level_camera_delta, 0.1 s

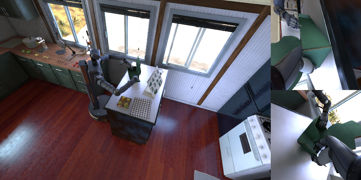R 58 1272 1380, 27 92 27, -26 -20 94, 17, tips 15 29 124, 21 65 125, 4 57 125, -13 52 122, -28 55 109. L 9 1299 1717, 68 70 20, -26 -2 97, 3, tips 2 -38 122, 21 -56 124, 4 -57 124, -12 -58 121, -27 -57 109. Base. Camera 1327, 3 73 68, 100 -4 0

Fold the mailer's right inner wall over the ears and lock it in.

R499495511498501500497t500501500i500500500m500495500r500500500l501498500 L500511502501501500497t511465483i499515493m500509495r501505498l500501499 B500500500
